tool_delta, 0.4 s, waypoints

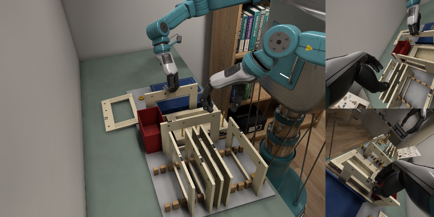R 3 581 835, 0 100 0, 27 0 -96, 17, tips 15 31 124, 24 63 125, 6 63 125. L 134 437 526, 0 100 0, 99 0 -16, 44, tips 15 -18 124, 23 -77 125, 6 -76 125. Base. Camera 748, -3 64 77, 100 5 0

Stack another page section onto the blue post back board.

R500500512500500500489t500506500i500494500m500496500 L500500500500500500501t500500500i500500500m500500500
